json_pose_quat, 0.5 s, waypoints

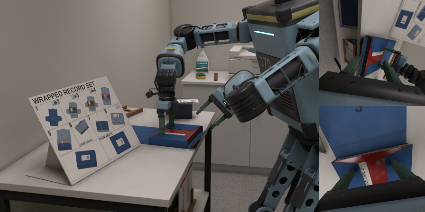R 459 -180 40, 0 0 -100, -52 -86 0, 105. L 335 -45 108, 61 -36 -71, 60 -37 70, 66. Base. Camera 797 1501 564, -17 -95 -24, -98 18 -1
{"right": {"position": [0.459, -0.180, 0.040], "rotation": [0.001, 0.963, -0.268, -0.002], "gripper": 0.105}, "left": {"position": [0.335, -0.045, 0.108], "rotation": [0.330, 0.806, 0.453, 0.190], "gripper": 0.066}, "base": [0.000, 0.000, 0.000]}

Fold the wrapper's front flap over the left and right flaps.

{"right": {"position": [0.459, -0.179, 0.035], "rotation": [0.006, 0.963, -0.268, -0.005]}, "left": {"position": [0.398, -0.084, 0.105], "rotation": [0.369, 0.789, 0.445, 0.211], "gripper": 0.062}}
